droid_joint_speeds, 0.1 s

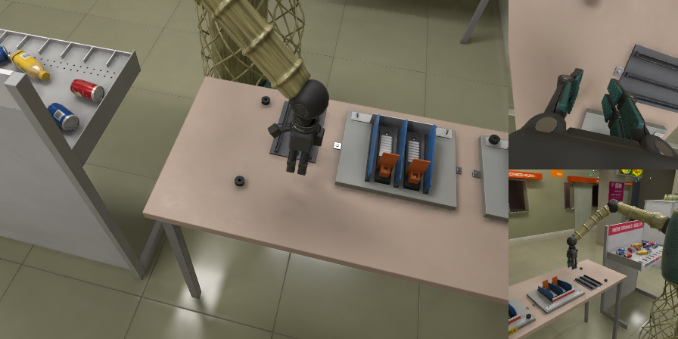R joints 111 40 34 84 -64 -52 -15, 825 -395 101, 0 0 -100, -67 74 0, 45. Torso joints 805. Base. Camera 1289 -842 990, -47 31 -83, 54 84 1

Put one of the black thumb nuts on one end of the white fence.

[0.10, 0.34, -0.23, 0.15, -0.11, 0.13, -0.20, 0.60, 0.002, 0.000, 0.000, 0.00]
